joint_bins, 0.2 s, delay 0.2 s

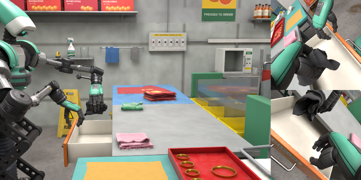R joints 52 49 -78 137 19 -83 72, 364 -63 820, -1 -1 -100, 98 21 -1, 24, tips 15 27 124, 21 66 126, 4 67 126, -13 67 121, -28 68 109. L joints 77 45 -79 102 100 -60 -42, 457 49 873, -1 -1 -100, 1 100 -1, 21, tips 16 -27 125, 21 -63 126, 4 -63 125, -13 -57 122, -28 -58 110. Torso joints 235. Base. Camera 576 -1490 1240, 7 98 -17, 100 -7 0

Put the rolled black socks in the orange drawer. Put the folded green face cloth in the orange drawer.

136 144 142 117 158 142 108 64 128 128 128 128 128 128 128 128 128 128 128 128 128 128 128 120 112 121 117 116 139 132 16 128 128 128 128 128 128 128 128 128 128 128 128 128 128 128 128 128 128 128
